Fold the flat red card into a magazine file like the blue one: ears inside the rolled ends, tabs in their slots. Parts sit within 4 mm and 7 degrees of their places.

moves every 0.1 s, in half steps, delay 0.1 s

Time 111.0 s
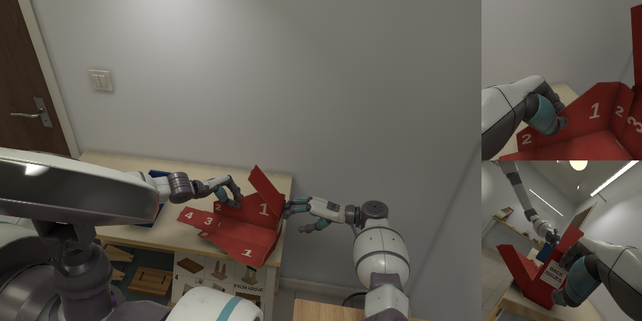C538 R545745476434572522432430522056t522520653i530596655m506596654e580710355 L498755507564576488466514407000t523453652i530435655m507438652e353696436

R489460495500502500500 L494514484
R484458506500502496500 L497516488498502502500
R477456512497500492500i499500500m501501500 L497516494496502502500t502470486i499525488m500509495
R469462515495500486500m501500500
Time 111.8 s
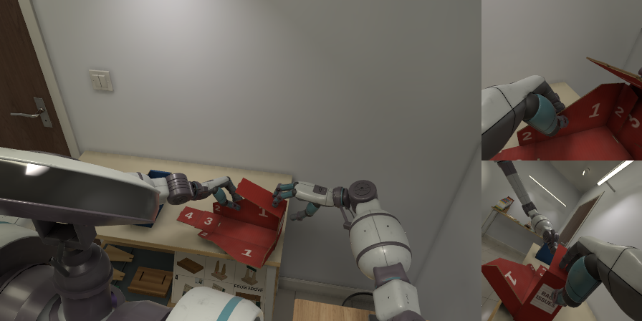C538 R535731477446582520423443528055t522520653i529595655m506596654e587703352 L497755504563576487466513407000t523452652i530435655m506436653e352695436

R479496508492500477500
R485498508492500479500
R487500507494500481500
R491498507497500488500
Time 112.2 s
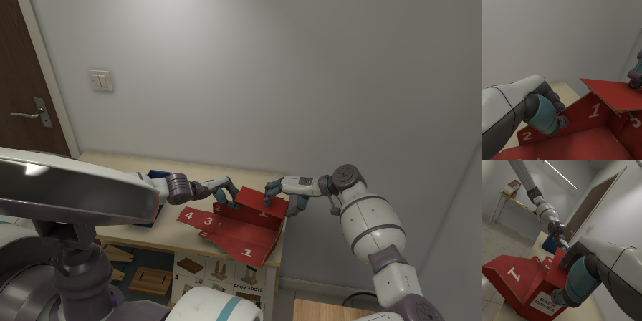C538 R531730478463592514414460531056t522520653i530596655m506596654e589696356 L497755504563576487466513407000t523452652i530435655m506436653e352695436

hold
hold
Rt499501500
Lt501471487
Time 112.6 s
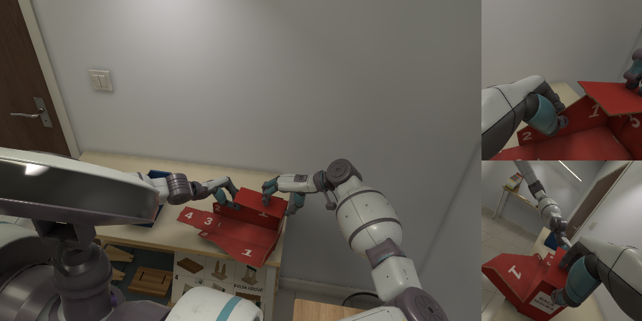C538 R530730479468594513412465532056t522519653i530596655m506596654e589694358 L497755504563576487466513407000t523452652i530435655m506436653e352695436

Rt499502500m499500501
R498504500
Rt500502499
Rm500499500
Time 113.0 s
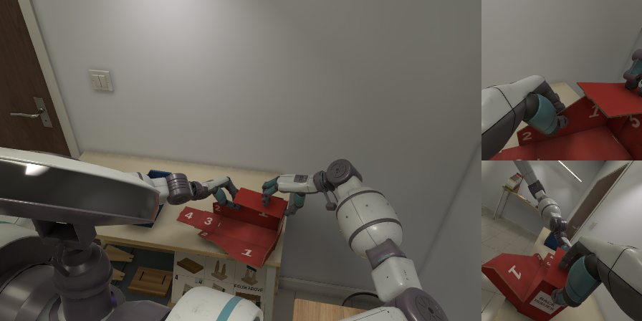C538 R530730479468594513412465532056t521520653i530596655m505596655e589694358 L497755504563576487466513407000t523452652i530435655m506436653e352695436

hold
Rm500499499
R500502502
R494512505
R487530509498500496500t501501501m501500500 L497514494502500500500
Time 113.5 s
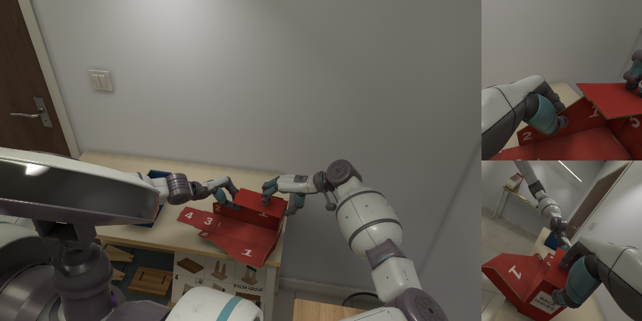C538 R530730479468594513412465532055t521521653i530596655m505595654e589694358 L497755504563576487466513407000t523452652i530435655m506436653e352695436

R483544510497500492500t501500501
R487544507495500486500
R490544505494500484500 L499514494
R492542505494500484500 Lt500471487m501510495
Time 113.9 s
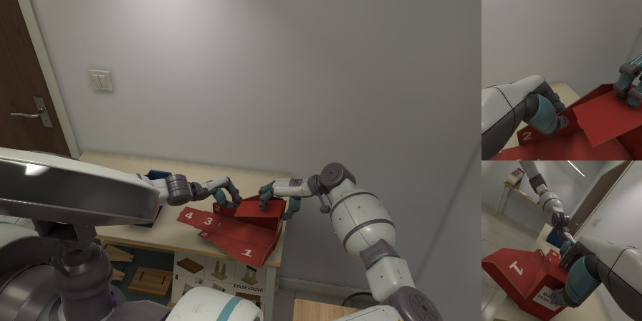C538 R528737480472595511410470533057t521519653i530596655m506596654e587696360 L497755504564576488466514407000t523452652i530435655m506436653e352696435

R494542503494500484500t500502500e497492514 L497514492
R496538502494500483500 L497514492
R498538502494500483500 L497514492
R496536504494500483500t500500499m499500500
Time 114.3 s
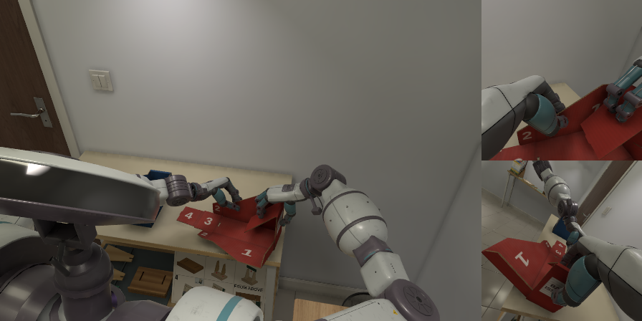C538 R527746480483598507407482533055t522521654i530596655m506596654e586695363 L496755503564576489466514407000t523452652i530435655m506436653e351697435

R498528502494500484500t500499500
R498514502
hold
hold
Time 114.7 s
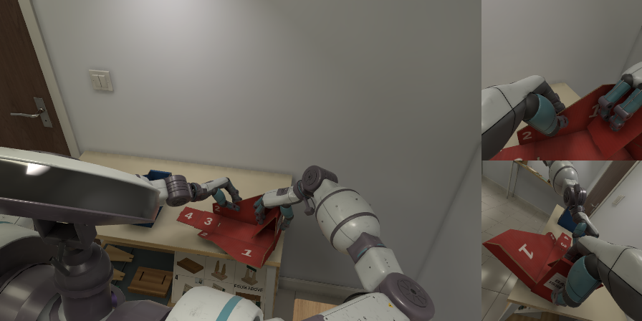C538 R527751481493600503406492534056t522520653i530596655m505596654e585694366 L496755503564576489466514407000t523452652i530435655m506436653e351697435

R504504500500500498500t500502500i500498500
R506508497500502496500t500505500i500494500
R504506498498502496500t500505500i500499500
R502504500498500496500t500505500
